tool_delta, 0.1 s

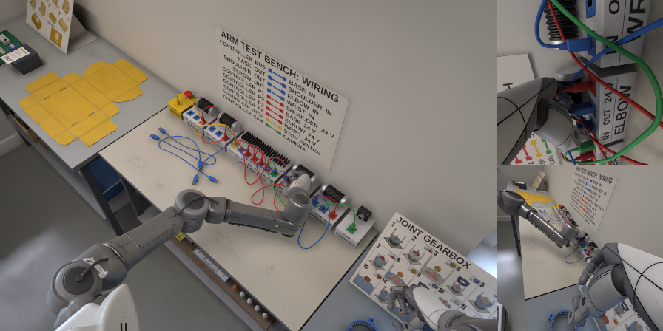R 337 937 277, -34 94 -2, -8 0 100, 10, tips 17 32 122, 18 70 124, 6 47 80, -11 43 71. L 145 1187 844, -51 54 67, -79 0 -61, 2, tips 17 -39 134, 17 -64 135, 7 -49 68, -11 -47 60. Base. Camera 2058, 0 79 61, 100 0 0

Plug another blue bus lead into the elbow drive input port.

R499501500500500500500t500500500i500499500m500500500r500500500 L506501507499500501498t504466484i506532484m500500499r500500500 B500500500
